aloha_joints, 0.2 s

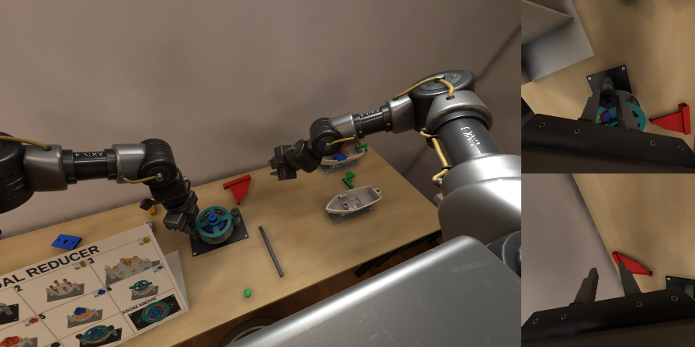R joints 91 45 -120 110 -29 -37 55, 601 -257 154, 62 16 -77, -78 16 -60, 37. L joints 90 7 -115 92 -65 -1 55, 495 72 110, 0 0 -100, 86 -51 0, 29. Torso joints 821. Base. Camera 123 -28 714, 62 -23 -75, -35 -94 0
[1.575, 0.124, -2.007, 1.613, -1.135, -0.013, 0.956, 0.26, 1.581, 0.783, -2.102, 1.919, -0.503, -0.639, 0.967, 0.33, 0.821, 0.000, 0.000, 0.000]

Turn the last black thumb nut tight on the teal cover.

[1.626, 0.100, -2.096, 1.629, -1.050, 0.027, 0.451, 0.00, 1.582, 0.784, -2.102, 1.921, -0.505, -0.638, 0.969, 0.33, 0.820, 0.000, 0.000, 0.000]
